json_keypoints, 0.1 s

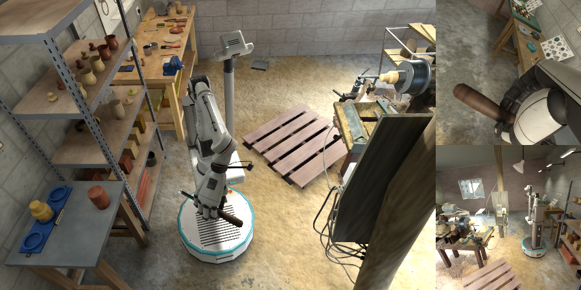R 533 -45 408, 1 1 -100, 77 -64 1, 26, tips 22 38 177, 30 85 178, 6 85 177, -18 80 172, -39 84 155. Base. Camera 1088 -111 1387, -68 11 -72, 21 98 -5
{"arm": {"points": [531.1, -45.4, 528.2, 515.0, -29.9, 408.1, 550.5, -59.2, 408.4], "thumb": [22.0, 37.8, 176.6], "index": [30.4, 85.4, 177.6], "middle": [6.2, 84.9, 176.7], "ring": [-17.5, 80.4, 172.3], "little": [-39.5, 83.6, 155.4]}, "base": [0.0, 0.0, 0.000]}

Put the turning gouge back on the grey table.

{"arm": {"points": [531.1, -45.0, 528.7, 520.5, -34.5, 408.6, 544.7, -54.4, 408.8], "thumb": [22.3, 65.8, 168.4], "index": [29.8, 72.3, 172.8], "middle": [6.2, 76.0, 172.8], "ring": [-16.5, 76.9, 170.8]}, "base": [33.0, -4.3, -0.124]}
